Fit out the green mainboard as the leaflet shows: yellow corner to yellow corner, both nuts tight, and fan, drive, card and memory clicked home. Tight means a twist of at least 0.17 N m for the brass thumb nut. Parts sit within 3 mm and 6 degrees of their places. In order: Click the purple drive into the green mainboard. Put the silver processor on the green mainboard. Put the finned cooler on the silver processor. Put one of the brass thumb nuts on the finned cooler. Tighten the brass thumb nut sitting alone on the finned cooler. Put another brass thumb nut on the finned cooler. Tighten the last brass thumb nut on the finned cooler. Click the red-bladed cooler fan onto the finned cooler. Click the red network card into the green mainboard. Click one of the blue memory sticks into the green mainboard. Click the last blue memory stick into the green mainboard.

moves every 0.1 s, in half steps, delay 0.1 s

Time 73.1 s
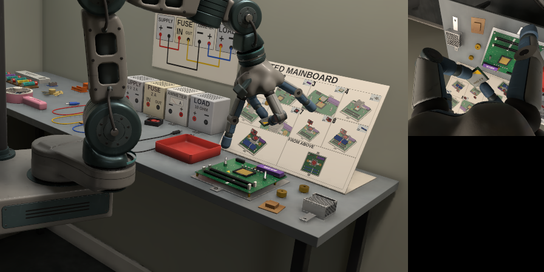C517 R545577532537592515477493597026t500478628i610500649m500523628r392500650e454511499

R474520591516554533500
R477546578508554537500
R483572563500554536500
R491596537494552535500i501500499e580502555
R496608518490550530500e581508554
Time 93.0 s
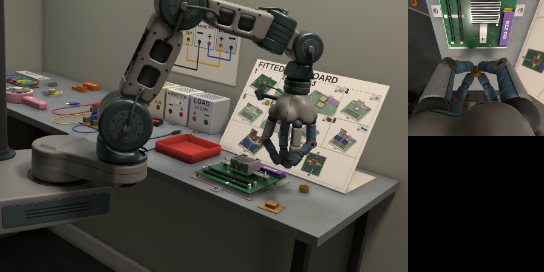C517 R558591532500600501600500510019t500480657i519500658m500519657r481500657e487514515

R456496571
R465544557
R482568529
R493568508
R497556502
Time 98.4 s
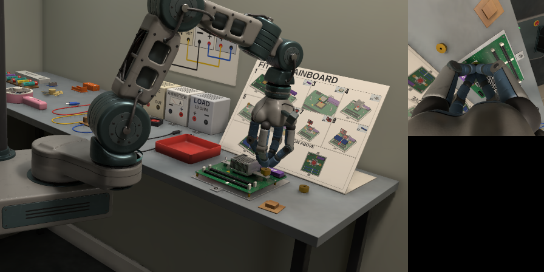C517 R550603544499600500405499531004t500488657i512500657m500512657r488500657e488516515

R500516500502438499500
R500530500500484500500
R500524500500542500500
R498518501500590500500t500504498i493500497m500493497r507500497e503504500
R500518500498612501500t500510495i485500492m500485492r515500492e503504500
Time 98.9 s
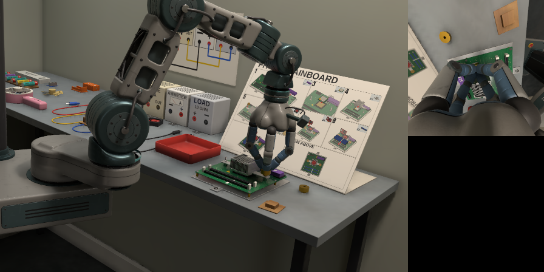C517 R550606544500600500406500535003t500489657i511500657m500511657r488500657e488516515

R500518500500616503500t500515491i477500485m500477485r523500485
R498518501501616502500t500514492i479500487m500479487r520500487
R498516501500616500500t500511494i483500490m500483490r517500490
R500516503498616501500i483500490m500483490r517500490
R500516503500618503500t500512494i481500489m500482489r518500489
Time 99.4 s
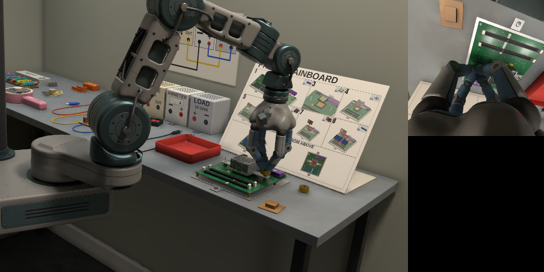C517 R550606544501600500482500598000t500490656i510500656m500510656r490500656e488516516

R500516503501618502500t500512493i480500488m500480488r519500488
R501516502501616502500t500513492i479500487m500479487r520500487
R501516502500616500500t500514492i478500486m500478486r521500486
R501516502500616500500i477500485m500477485r522500485
R501516502500616500500t500515491i476500484m500476484r523500484e505502504
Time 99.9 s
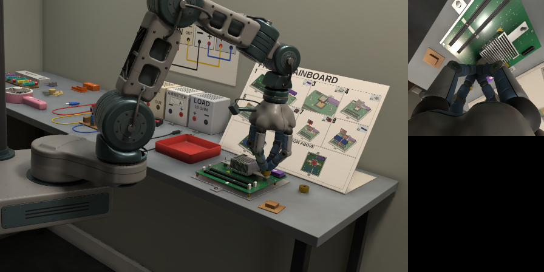C517 R549606544501600500576499565000t500490656i510500656m500510656r490500656e487514518

R501516502501616502500t500516490i475500483m500475483r524500483
R503516500501618502500r525500483
R503516500500618500500t500517490i474500482m500474482
R503516500500616500500r526500482
R503516500500616500500t500517489i473500481m500473481
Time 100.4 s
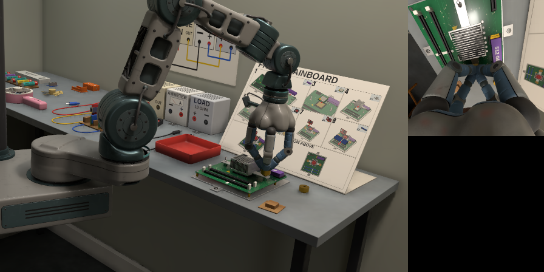C517 R549606544501600500595499467000t500491655i509500655m500509656r491500655e487514520

R503516500500618500500
R502516499500618500500
R502514499500618500500r526500481
R502514499501618502500r527500481e504500509
R502514499500616500500t500518489e504502509
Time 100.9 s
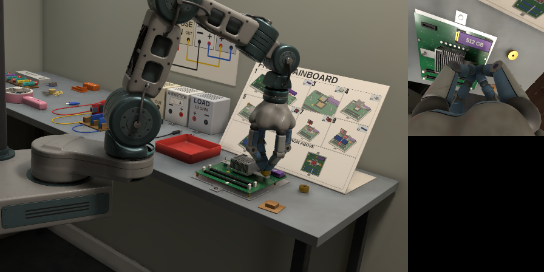C517 R550606544500600500509500400000t500491655i509500655m500509655r491500655e487513523

R502514499500616500500e504500512
R500514500498618501500e502500516
R499512498500610500500
R499500498500570500500
R499488498500520500500
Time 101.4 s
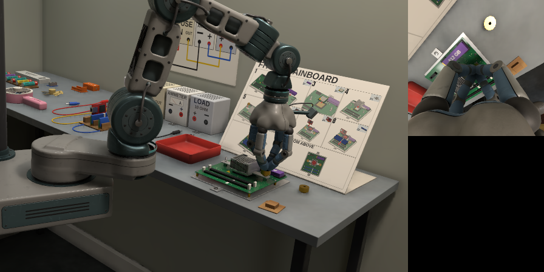C517 R550606544500600500433500425000t500491655i509500655m500509655r491500655e486513526

R500486500500460500500t500517489r526500481
R500492500500414500500
R500500500498392501500r526500482
R500500500500386500500
R500500500500386500500r526500481
